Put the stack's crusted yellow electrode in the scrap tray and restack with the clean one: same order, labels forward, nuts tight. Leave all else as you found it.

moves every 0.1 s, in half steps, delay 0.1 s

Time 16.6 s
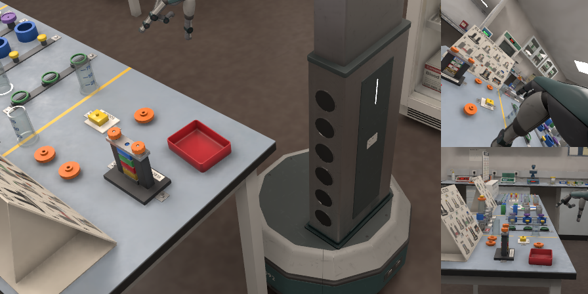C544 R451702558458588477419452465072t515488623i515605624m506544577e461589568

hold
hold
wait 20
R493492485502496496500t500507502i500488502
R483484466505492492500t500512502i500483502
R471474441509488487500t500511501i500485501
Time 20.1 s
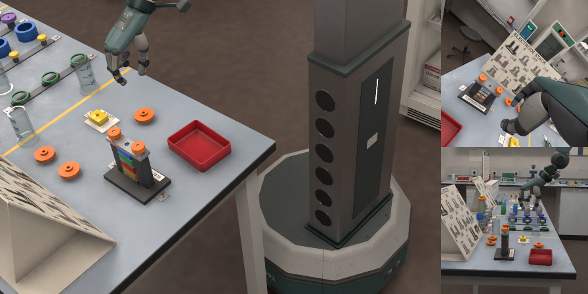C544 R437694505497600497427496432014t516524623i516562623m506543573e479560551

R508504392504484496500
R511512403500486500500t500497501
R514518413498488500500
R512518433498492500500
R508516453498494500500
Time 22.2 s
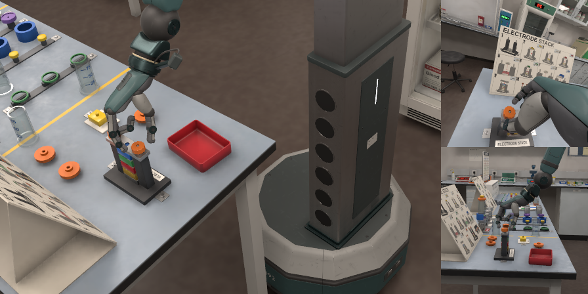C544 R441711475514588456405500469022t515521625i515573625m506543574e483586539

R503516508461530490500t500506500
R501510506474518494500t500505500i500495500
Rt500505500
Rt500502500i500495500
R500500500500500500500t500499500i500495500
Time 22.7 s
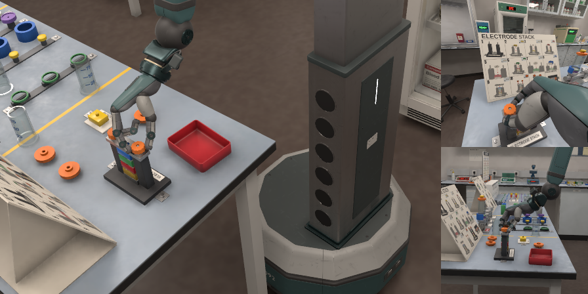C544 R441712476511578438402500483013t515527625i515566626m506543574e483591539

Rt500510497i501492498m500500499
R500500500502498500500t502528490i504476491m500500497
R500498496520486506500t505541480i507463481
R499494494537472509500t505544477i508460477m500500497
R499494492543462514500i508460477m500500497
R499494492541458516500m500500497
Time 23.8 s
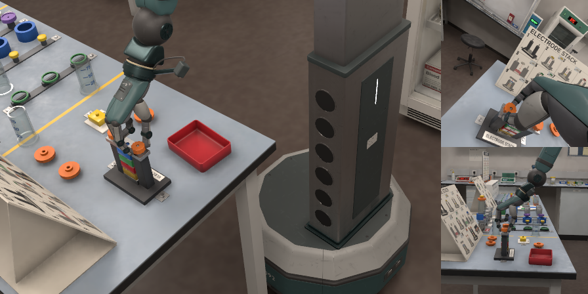C544 R440712475506600493428500431009t520530624i515564625m506544566e484586538

R507498493522450526500
R509498491520450528500t500543477m500501498
R511500491517450530500
R513500493515452533500
R512500495513452535500
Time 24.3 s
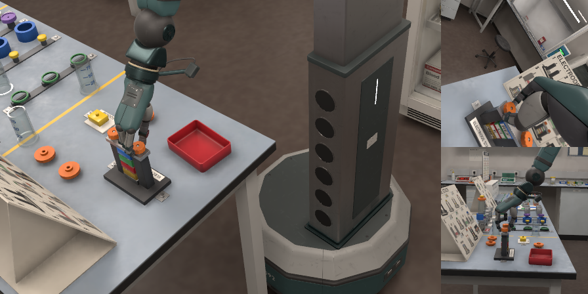C544 R440712475479597508465500406008t518531624i515564625m506545563e486586537

R512502497511454537500
R514502499506456541500
R514504501504458545500t501542478i508460477
R514506501502462544500t500533486i506468485
R512506501499474530500t500512497i502488497
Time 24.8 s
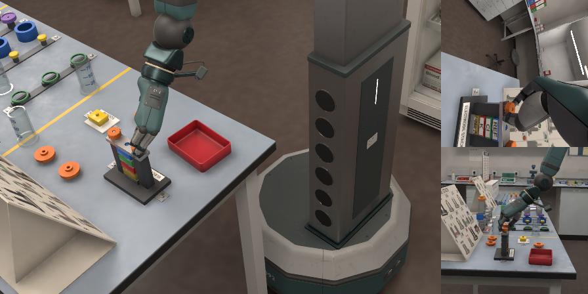C544 R441712475446584500500500400008t517531624i515565625m506545563e488586535

R510504499499488516500t501498500i500501500
R508500499500500500500t502497500i500503500
R506500499501506492500t502496500i500505500
R504500500499506492500t501493500i500507500m500499505
Rt501493500i500504500m500498507
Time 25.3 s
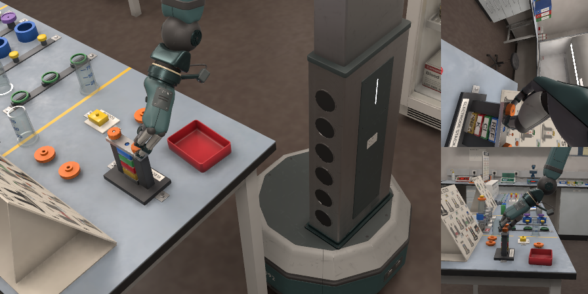C544 R441712474440580497506500400016t516526624i515569625m506545563e489587535

Rt499496500i500501500m500499507
R500500500t499500500i500498500m500500506
R498500500500504496500i500499500m500501504
R496498498498522474500m500500502
R492496497496542451500m500500502
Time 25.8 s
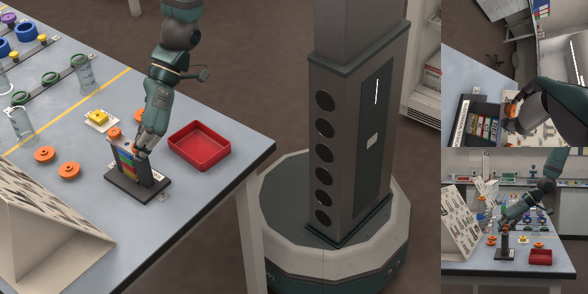C544 R441713475447585500499499400020t516522624i515571625m506543573e488587535

R488494497491558443500
R490494499487566443500
R492496501481570448500
R492496503474572453500
R493498507468572459500
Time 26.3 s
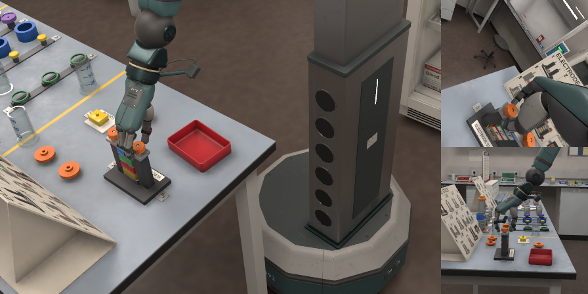C544 R441712475497600502442500418020t516522624i515571625m506543574e485586537

R495500510463572463500t500505500i500495500
R497502510457570466500
R497504512449568469500i500495500
R499506512440564474500t499504500
R501506514440554480500t500504500i500501500
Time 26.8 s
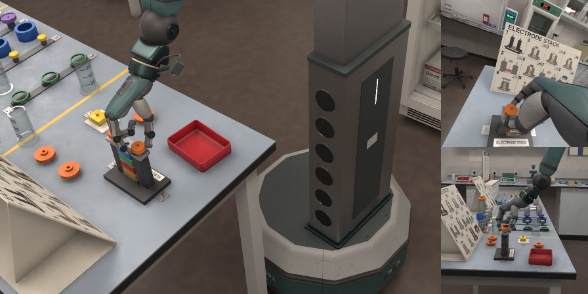C544 R441712475514588455405499469013t515527624i515566626m506543574e483588539

R503504510459532488500t500508498i501491498m500500499
R502500502486510497500t503524492i504474491m500500497
R498498496516488505500t505538482i507462481
R499496494537472511500t506540479i508459477m500500497
R499496492543462514500t506542478i508459477m500500497
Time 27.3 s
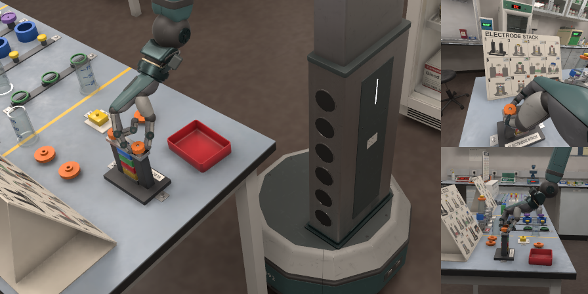C544 R441712476513583446403499476009t515530624i516564625m507543572e483590539

R499496492543458516500m500500497
R499496492539456518500m500500497
R501496490534454519500m500500497
R503498490532452521500
R503498490528452523500m500500497
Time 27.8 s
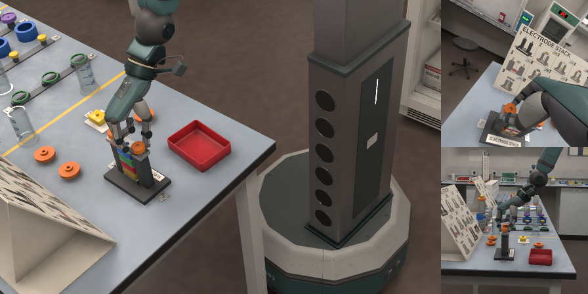C544 R440712475510599487422500437008t518530624i515564625m507543567e484586538

R505498492526452524500
R507500493524450526500
R507500493521450530500t501541478m500501498
R509500495517450532500
R508502497515452533500
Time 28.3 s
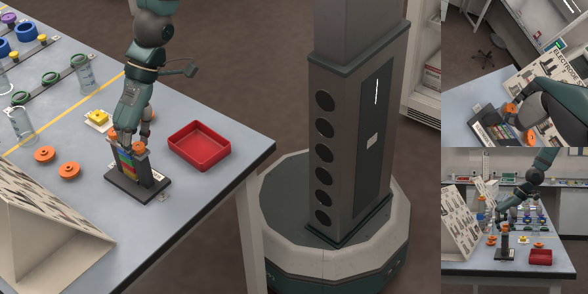C544 R441712475489599506453500412009t518530624i515564625m507544563e486586537

R508502497513452535500
R508502499511454537500
R510504501508456541500
R510504501504458545500t501541479i509458476m500501500
R510506501502464542500t500532486i507466484
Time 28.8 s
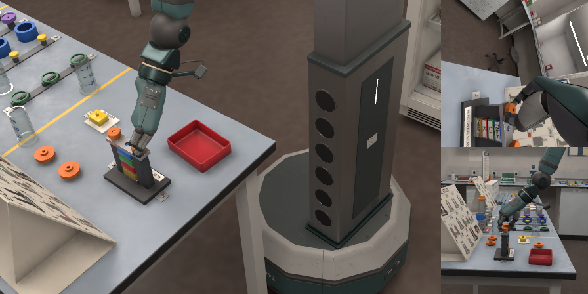C544 R441712475453588503493500400009t517531624i515564625m507544563e488586535

R506504501501476530500t500512497i502488497m499500500
R502504500499488516500t501499500i500501500m500499500
R500504500498500502500t500497500i500503500
R500504498499506492500t500496500i500504500
R500502498501506492500t498493500i500506500m500499505
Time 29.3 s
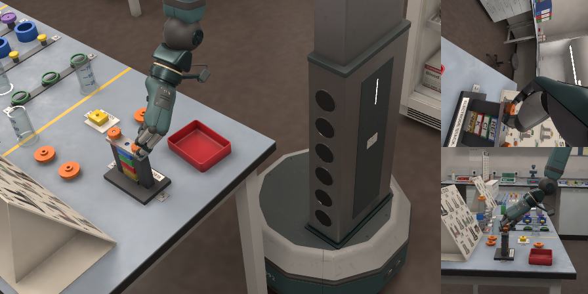C544 R441712475440580496506500400014t518527624i515568625m507544563e489588535

Rt498493500i500504500m500498507
Rt498496500i500501500m500499507
Rt498500500i500499500m500501506
R500500500498504496500t499501500
R496498498498522474500m500500502
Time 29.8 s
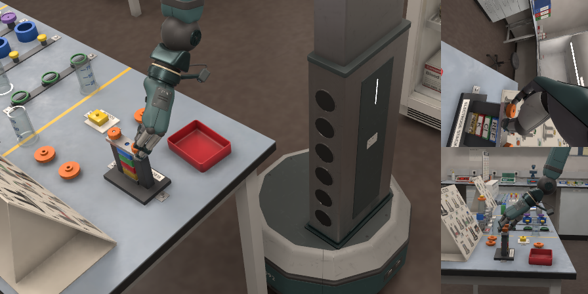C544 R441712475442581497504500400021t515522624i515571626m507543572e489587535

R492496497496542451500t500501500m499500502
R490492497491558443500
R490494499485566442500
R490496501481570448500
R492498503474572453500
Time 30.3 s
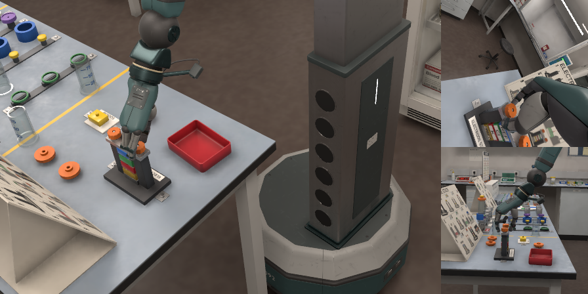C544 R441712475488599506454500411020t515523624i515571626m506543574e486586537

R493498507468572459500
R495500510463572463500t500504500i500494500
R497502510457570466500
R499504512449568469500t500504500i500494500
R499504512440564474500t500504500i500496500
